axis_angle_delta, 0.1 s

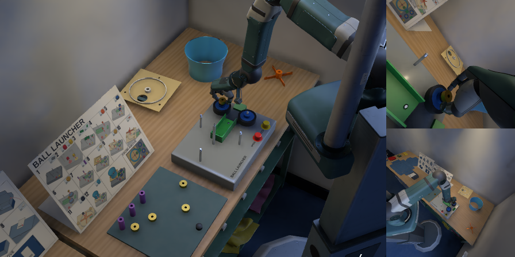R 523 211 962, 13 -16 -98, 77 64 0, 19, tips 14 23 124, 16 69 125, 6 44 71. Base. Camera -683 785 2249, 63 -24 -74, -35 -94 0

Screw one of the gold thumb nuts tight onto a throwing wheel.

position: 0.1 -0.1 0.0; rotation: 0.77 0.03 -0.63 0.1; gripper: 1.3; thumb: -1.5 0.6 0.0; index: 1.5 -0.5 0.0; middle: 0.0 0.0 0.0
base: 0.0 0.0 0.0
